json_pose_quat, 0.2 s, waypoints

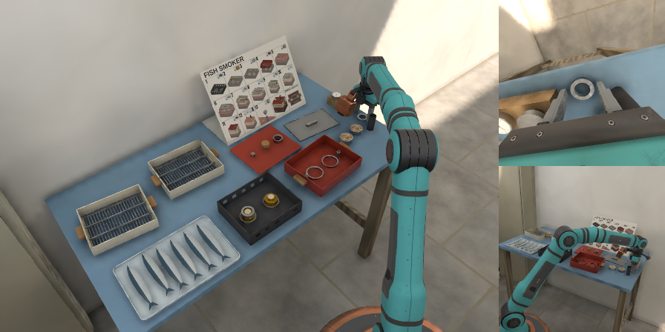R 863 -365 822, 0 0 -100, -96 -27 0, 54. Base. Camera -237 556 1933, 65 -24 -72, -38 -92 -3
{"arm": {"position": [0.863, -0.365, 0.822], "rotation": [0.000, 0.796, -0.606, 0.001], "gripper": 0.054}, "base": [0.000, 0.000, 0.000]}

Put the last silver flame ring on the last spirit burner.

{"arm": {"position": [0.863, -0.365, 0.815], "rotation": [0.000, 0.796, -0.606, 0.004]}}
